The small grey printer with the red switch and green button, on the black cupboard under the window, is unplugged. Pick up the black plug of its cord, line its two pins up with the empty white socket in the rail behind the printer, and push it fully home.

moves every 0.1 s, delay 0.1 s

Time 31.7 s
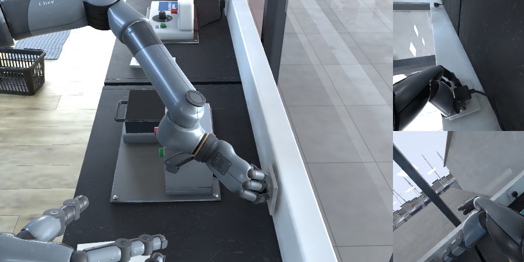C536 R477594334559529575579499438096t517487622i529606623m506607625r482607621e347612299 L534666428577556530462502592017t517476623i526429625m506455564r486457557e447593500

Lt500501500i500498500
L496501498t500501500i500498500
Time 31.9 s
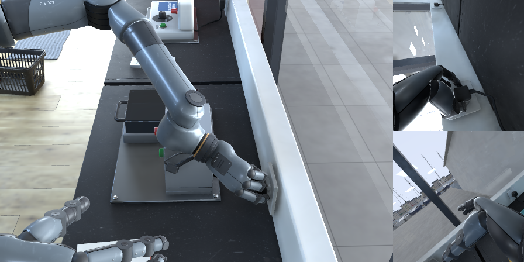C536 R478594334559529575579499438096t517487622i529606623m506607625r482607621e347612299 L534666428577556530462502592020t516478623i526427625m506455564r486457557e447593500

R500499500 L490502495t500503500i500496500
L487503490503501499500t501509500i501494500m500501505r500502504e502498494
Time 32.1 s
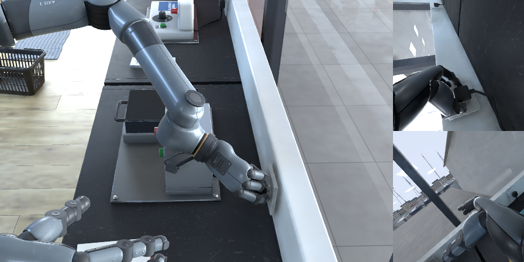C536 R478594334559529575579499438096t517487622i529606624m506607625r482607621e347612299 L534666428577556530462502592022t516478623i526426625m506455564r486457557e447593500

L489504485507503498500t501508500i500496500m500500506r500501505e505491482
L494505483509503497500t501505500i500499500m500500506r500501505e506487474
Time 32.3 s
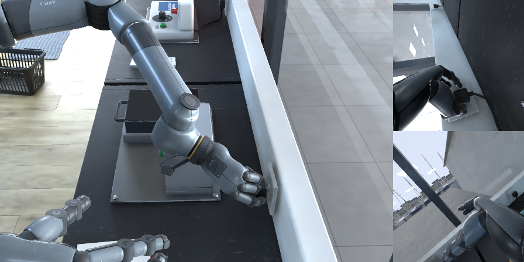C536 R478594334559529575579499438096t517487622i529606624m506607625r482607621e348612299 L531667426577555531462501593026t516482623i526423625m506455565r486457557e447593499

L500505485509503497500t500500501i500502500m500500506r500501505e505488473
L505503491506502498500m500501505r500501505e503492480
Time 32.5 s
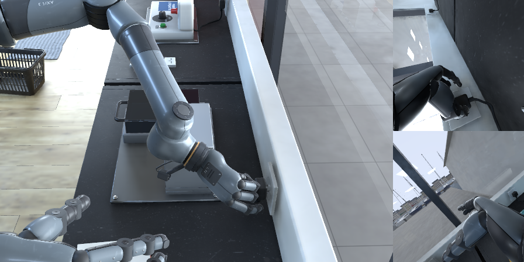C536 R478594334559529575579499438096t517487622i529606623m506607625r482607621e348612299 L530668422579552532465496594032t517487623i526421625m506455569r487458561e449590494

L508501498r500501504e502498489
L509500502e501498493
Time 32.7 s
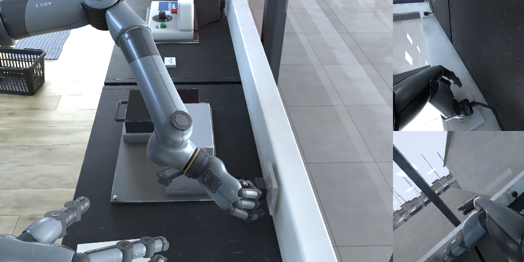C536 R478594333559529575579499438096t517487622i529606623m506607625r482607621e348612299 L531669420581549533466492594030t517486624i526423625m506456573r487459564e450588489

L511499503t499496499m500500501e501496492
L514500502e501497492
